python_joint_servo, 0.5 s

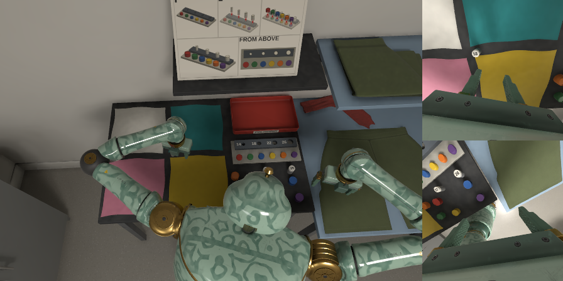R joints 160 63 -117 130 158 -113 99, 389 -267 220, 0 0 -100, 0 -100 0, 110. L joints 122 75 -101 130 131 -110 90, 421 317 97, -1 -1 -100, 0 -100 1, 49. Torso joints 172. Base. Camera -35 61 1197, 45 12 -89, 26 -96 0
right.servo_j([2.794, 1.108, -2.044, 2.274, 2.755, -1.978, 1.732])
right.gripper.move(0.110)
left.servo_j([2.134, 1.308, -1.766, 2.262, 2.290, -1.913, 1.567])
left.gripper.move(0.049)
torso.move(0.172)
base.move(0.000, 0.000, 0.000)

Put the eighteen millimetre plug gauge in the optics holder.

left.servo_j([2.072, 1.364, -1.752, 2.106, 2.231, -1.900, 1.352])
